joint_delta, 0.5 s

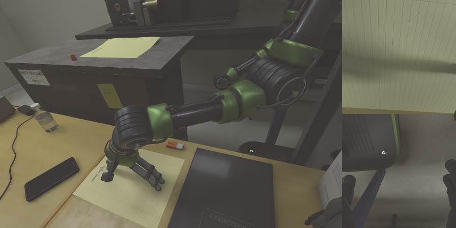R joints -30 0 66 21 -107 33, 275 -69 587, -11 -8 -99, 99 -5 -10, 126, tips 0 -75 146, 12 74 147, -12 74 147. L joints 39 16 78 27 -63 136, 529 521 763, 0 0 -100, 100 1 0, 126, tips 0 94 133, 12 -92 135, -12 -92 135. Torso joints 611. Camera 251 729 1219, 38 -70 -60, -91 -38 -13

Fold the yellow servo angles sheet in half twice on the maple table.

L500500503500497502499t500488506i500508505m500508505
